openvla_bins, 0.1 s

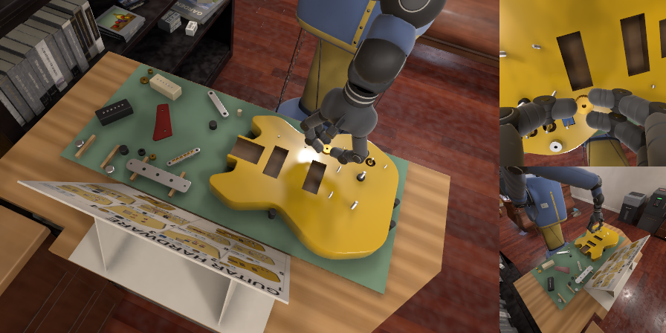R 176 -38 762, -12 51 85, -75 -61 26, 11, tips 0 -18 158, 15 15 160, -15 15 160. Base. Camera 716, 8 -52 -85

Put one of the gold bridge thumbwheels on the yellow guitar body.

134 134 129 128 127 127 0 128 128 128 128 128 128 128 128 128 128 128 128
